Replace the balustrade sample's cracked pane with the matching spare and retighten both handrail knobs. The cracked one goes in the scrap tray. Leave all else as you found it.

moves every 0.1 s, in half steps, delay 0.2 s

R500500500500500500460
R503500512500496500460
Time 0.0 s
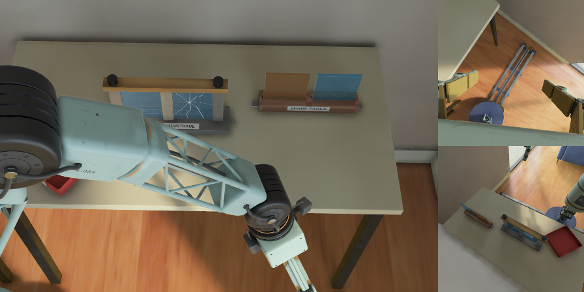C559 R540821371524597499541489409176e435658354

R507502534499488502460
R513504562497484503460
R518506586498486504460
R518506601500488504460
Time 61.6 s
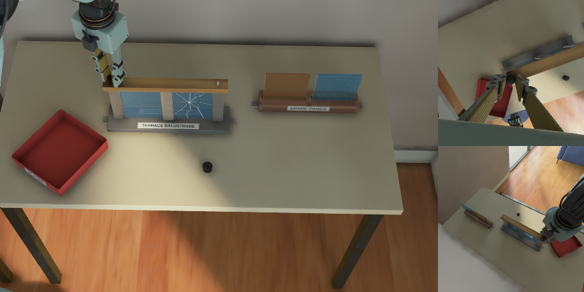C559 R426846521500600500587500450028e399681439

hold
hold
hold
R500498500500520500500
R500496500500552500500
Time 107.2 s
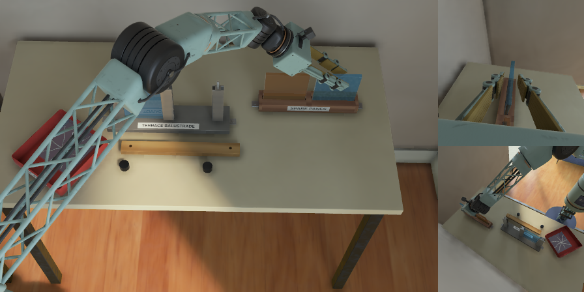C559 R593866535578562498498500400042e464752458

hold
hold
hold
hold
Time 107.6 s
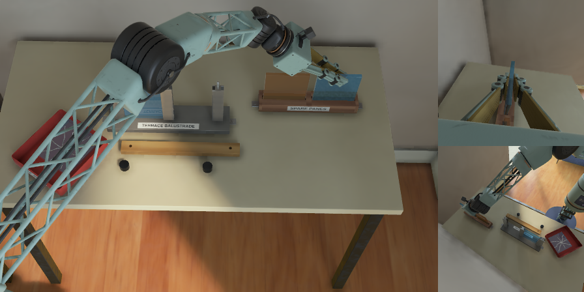C559 R593866535578562498498500400011e464751458

hold
hold
hold
hold
R502472501
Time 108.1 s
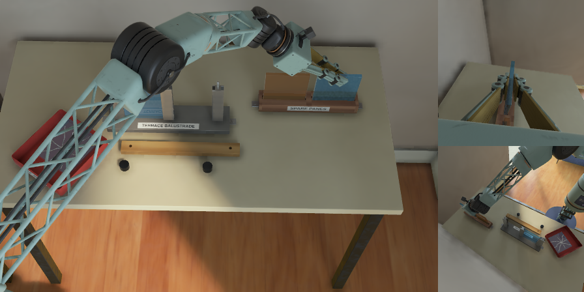C559 R593866535578562498498500400010e464751458

R502444501
R498416499
R498406499
R500402500
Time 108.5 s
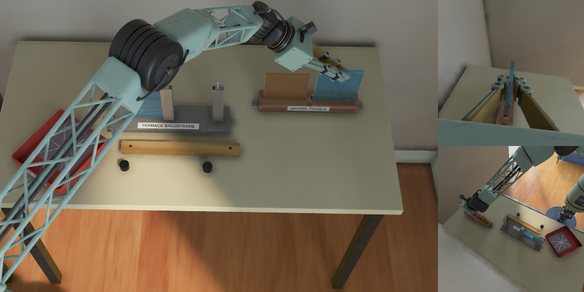C559 R594858535578562498498500400010e463748458

R500404500
R496408500
R488410497
R470414494
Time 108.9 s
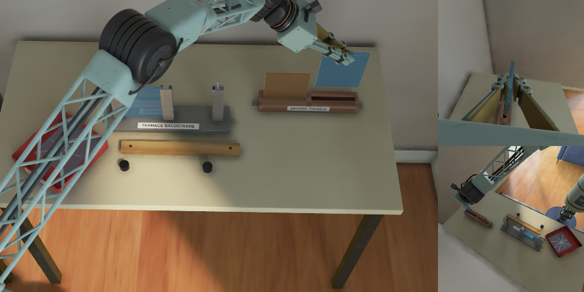C559 R593838535578563498498500400010e460737454

R451418492
R427434486
R408454482
R396468479
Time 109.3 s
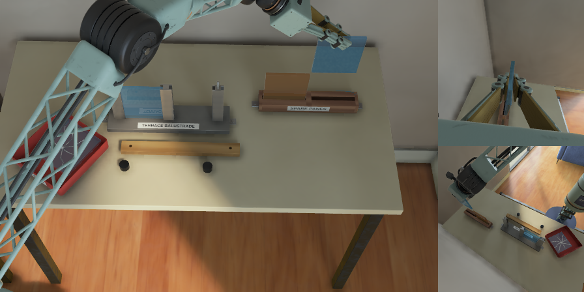C559 R585820534578562499499500400010e454723449

R391476480
R392478478
R392480478
R391480480
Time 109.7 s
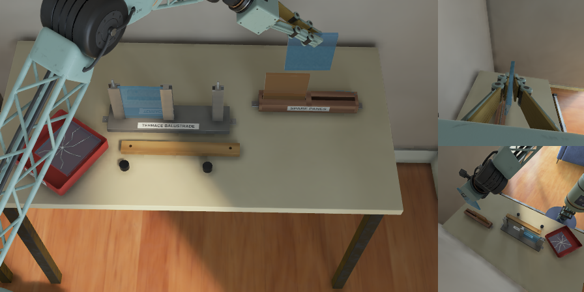C559 R563814529579561500500501400010e440706445

R391480480
R390482482
R390486483
R391490486
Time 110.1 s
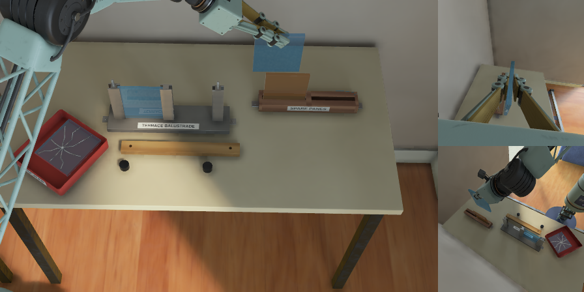C559 R540810525579561500499501400010e426693441

R390494488
R388498492
R389498494
R389500494
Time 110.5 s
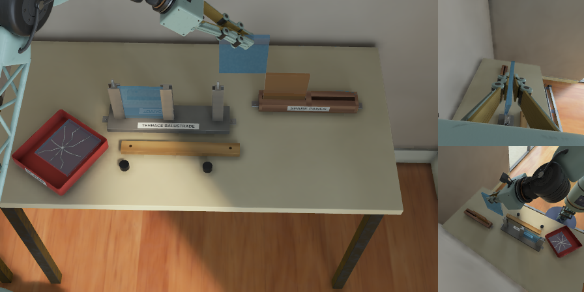C559 R516808522579562500499501400010e412684437

R391502495
R400508494
R417516495
R451532499
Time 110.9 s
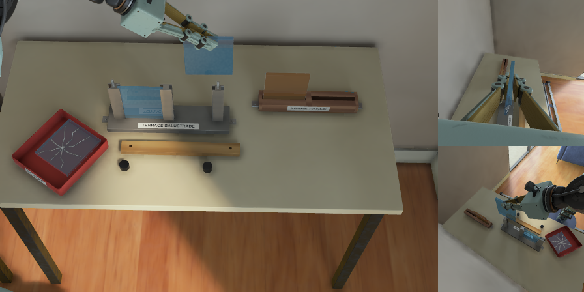C559 R492808521579562500499501400010e399679436

R478546500
R497552501
R500546500
R498526499
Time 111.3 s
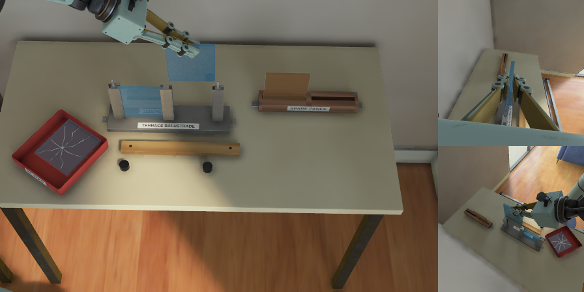C559 R483816520578562498498500400010e394680439

hold
hold
hold
R500504500
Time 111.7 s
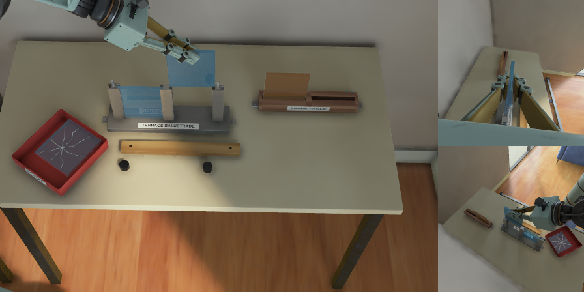C559 R483821520578562498498500400010e395683443

R501510498
R501512498
R500508500
R497506501
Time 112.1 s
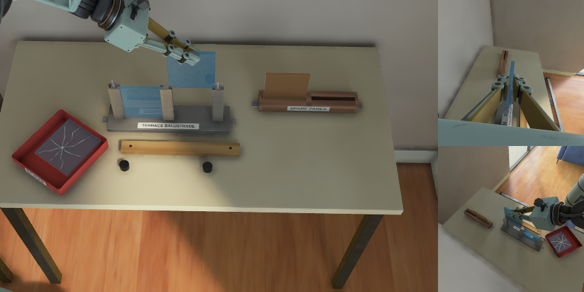C559 R483823520578562498498500400010e395683443

R500506500
hold
hold
hold
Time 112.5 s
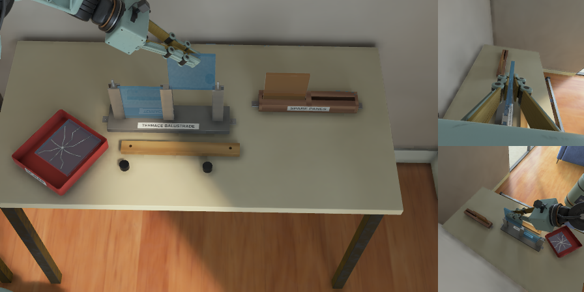C559 R483825520578563498498500400010e396684444

R498518499
R498538499
R500554500
R500556500
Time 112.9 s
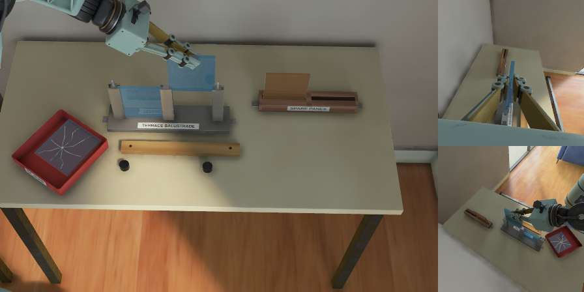C559 R483827520578563499498500400010e396685445

R500564500
R500572500
R498576499
R500574500
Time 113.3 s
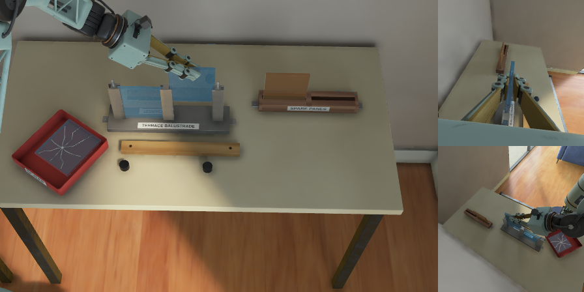C559 R483841520578562498498500400010e398692452

R500562500
R501550498
R501536498
R501530498
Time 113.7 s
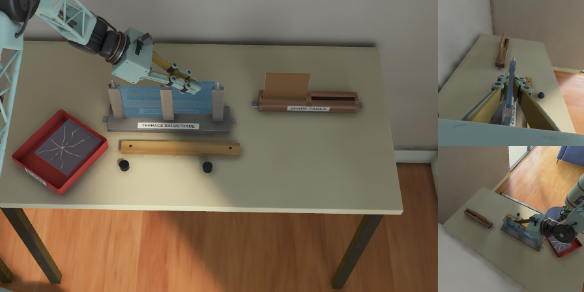C559 R483857520579562498498500400010e400703461

R501518498
R500508500499500502526
hold
hold
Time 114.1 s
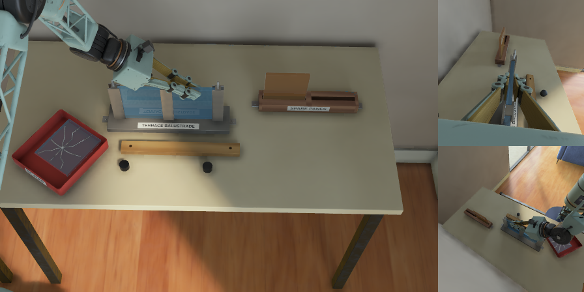C559 R483862520579562499498500400010e401707465

hold
hold
hold
hold
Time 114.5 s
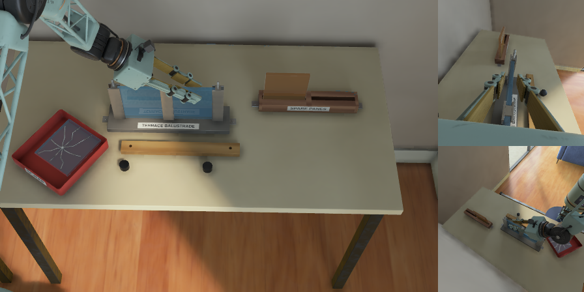C559 R483862520578563498498500400036e401707465

hold
R500474500500500500524
R499444497
R495416487
R489412474501500503500
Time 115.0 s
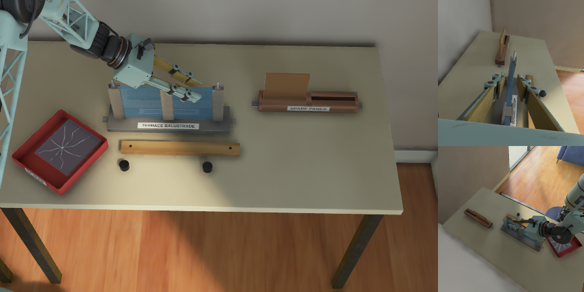C559 R483859520578562498498500400036e401706463

R477440442
R464486411
R464538411497502501500
R469572426497502501500
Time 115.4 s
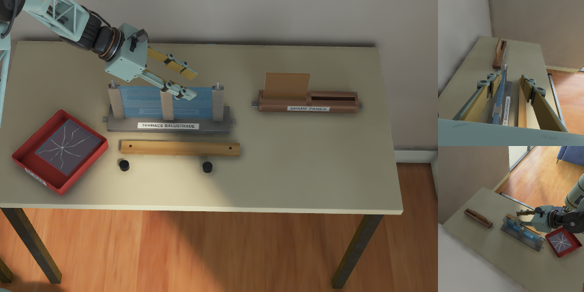C559 R479844510577564500499501400060e398692451

R480602450
R487614469497502503500
R493616482
R494610484498502504500
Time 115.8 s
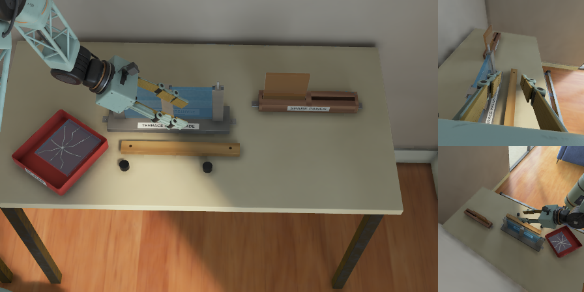C559 R473861496577564500499501400060e397694454

R495588487
R496562490
R496532494
hold
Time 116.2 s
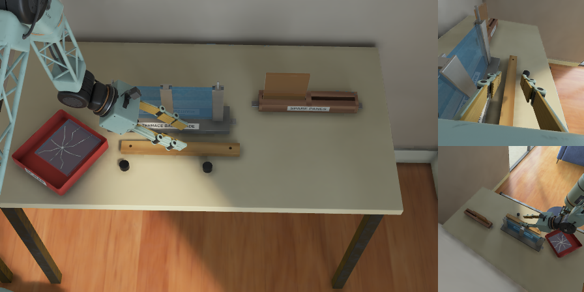C559 R472882493577564498498500400060e401711468

hold
hold
R502514501
R502528501
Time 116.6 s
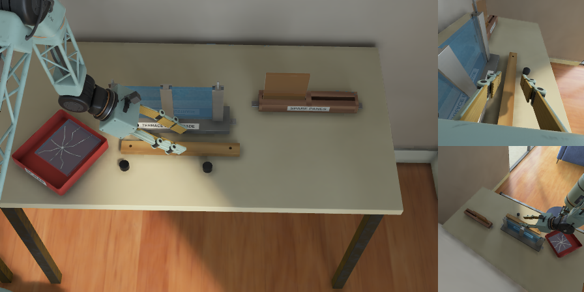C559 R472885493576565499498500400060e401714470

R502536501
R500534500
R500530500
R500526500
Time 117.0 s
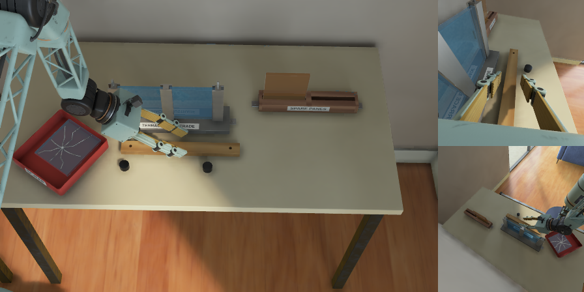C559 R472891493576565498498500400060e402719472

R498516499
hold
hold
R500500500500500500467
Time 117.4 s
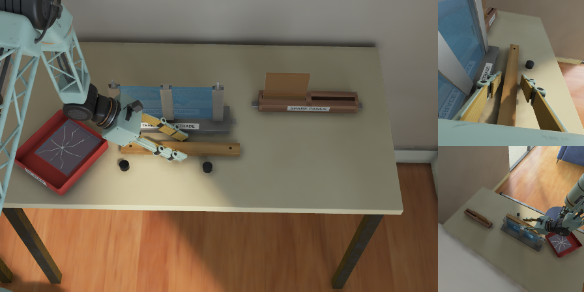C559 R472895493576565498498500400060e403724475

hold
hold
hold
hold
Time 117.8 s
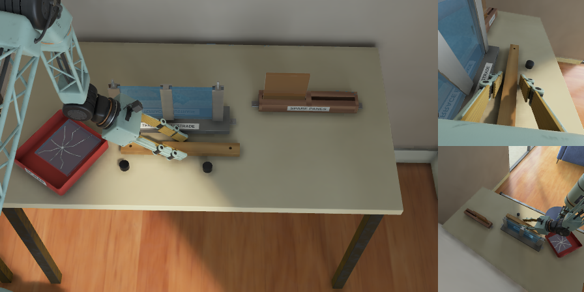C559 R472895493576565498498500400046e403724475

hold
hold
hold
hold
